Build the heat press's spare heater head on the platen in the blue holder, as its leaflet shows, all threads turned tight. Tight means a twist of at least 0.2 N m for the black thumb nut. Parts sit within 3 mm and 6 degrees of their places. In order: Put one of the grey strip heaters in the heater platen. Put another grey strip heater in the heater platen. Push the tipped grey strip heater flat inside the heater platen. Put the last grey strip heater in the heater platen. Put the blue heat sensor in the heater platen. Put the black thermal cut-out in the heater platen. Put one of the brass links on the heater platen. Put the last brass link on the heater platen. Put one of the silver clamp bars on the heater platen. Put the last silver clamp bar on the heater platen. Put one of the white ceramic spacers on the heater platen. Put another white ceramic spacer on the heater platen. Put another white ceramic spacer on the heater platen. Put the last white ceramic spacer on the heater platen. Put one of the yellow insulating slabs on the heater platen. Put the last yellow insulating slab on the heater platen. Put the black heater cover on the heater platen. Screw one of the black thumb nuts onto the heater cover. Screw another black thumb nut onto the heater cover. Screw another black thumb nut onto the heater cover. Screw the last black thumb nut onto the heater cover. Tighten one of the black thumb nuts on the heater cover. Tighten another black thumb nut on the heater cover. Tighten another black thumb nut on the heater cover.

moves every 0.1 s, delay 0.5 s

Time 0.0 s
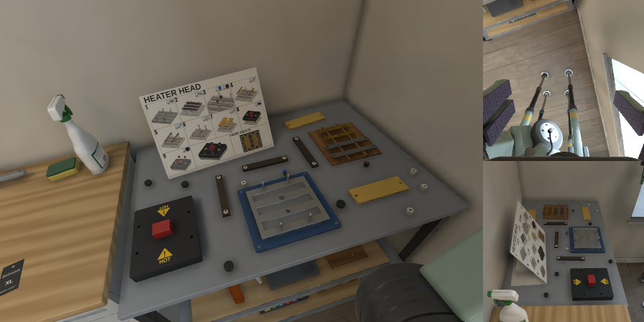C545 R608581274500600500600500496120e531564256

hold
B503501502
B512503507
B523505514
B536508521
B545511527
B553513532
B559515536
B564516538
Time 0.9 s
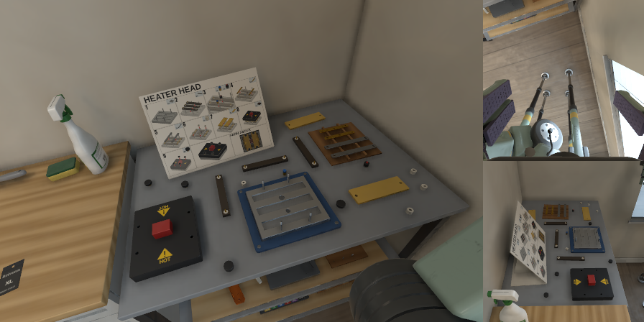C545 R605580279500600500600500498120e528564260

B565517539
B564517538
B560516536
B555514534
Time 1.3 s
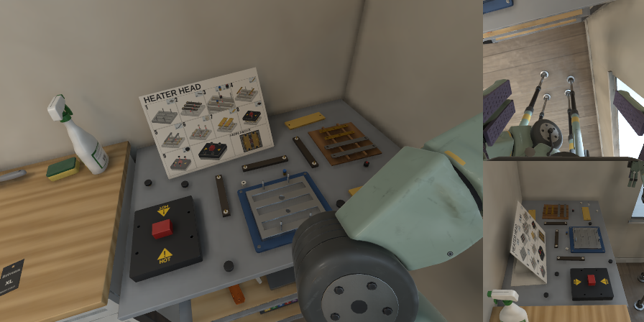C545 R589581302500600500600500507120e514564276

B548512530
B539509523
B528507517
B517504510
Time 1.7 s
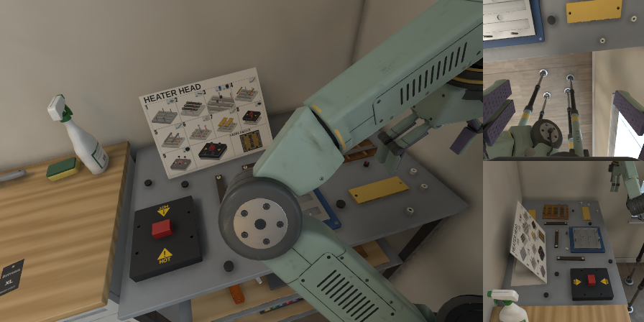C545 R565581329500600500598500518120e494564295

hold
hold
hold
hold
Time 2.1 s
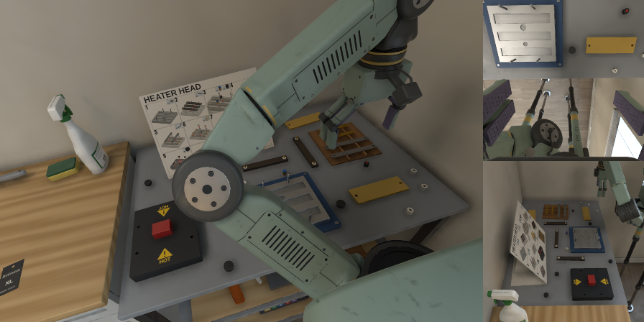C545 R548581345500600500597500525120e480564306

hold
hold
hold
R499504511
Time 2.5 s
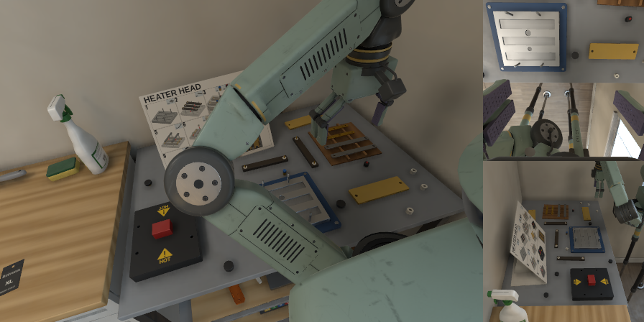C545 R547581346500600500597500526120e479564306

R498510522500500500460
R497522532500500500460
R496532537500500500460e498513517
R497537539501500500460e498515517
R497538539501500500460e498516519
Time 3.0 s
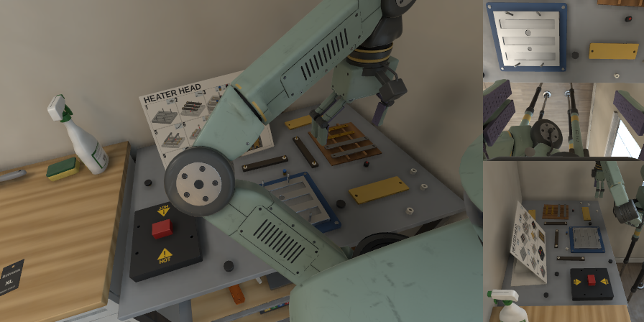C545 R547581346500600500597500526120e479564306

R496538539501500500460e499517520
R496539540501500500460e500518520
R496539540501500500460e502518520
R497539540501500500463
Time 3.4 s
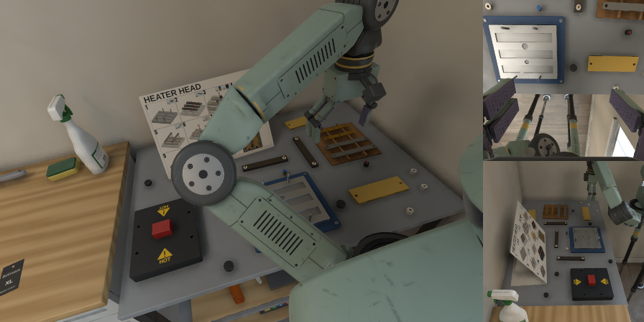C545 R546589359500600499597500526109e479568313

R496539540
R497538539
R496539540
R496538539
